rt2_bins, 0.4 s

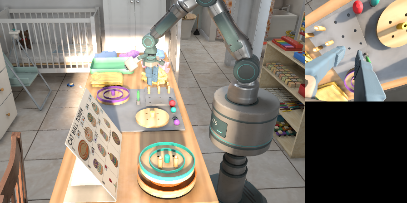R 418 -336 135, 0 0 -100, 86 51 0, 30. Base. Camera 977 1077 823, -33 -82 -47, -93 37 1

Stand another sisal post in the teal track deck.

0 114 73 105 128 128 128 169 128 128 128
